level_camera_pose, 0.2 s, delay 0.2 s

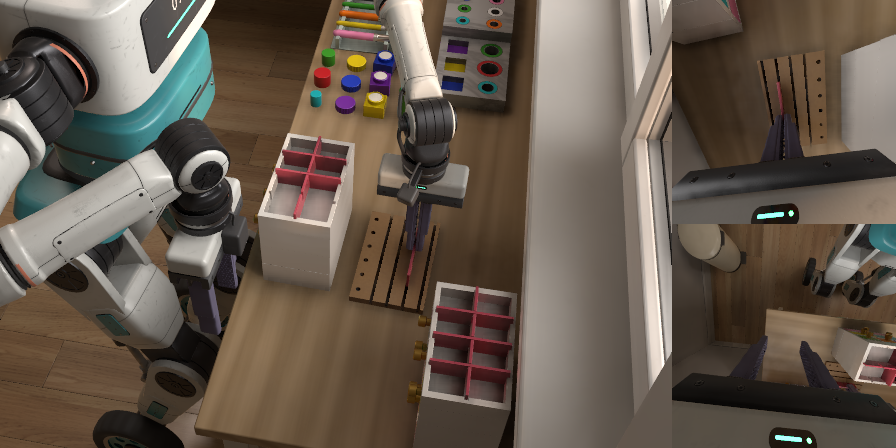R -144 863 605, 0 100 0, 21 0 98, 60. L 132 1046 853, 0 100 0, -98 0 22, 3. Base. Camera 1090, 0 76 65, 100 0 0
R464716401500600500521500598060 L533761463500600500402500522003 B500500500

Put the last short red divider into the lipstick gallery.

L531745462500600500409500542000
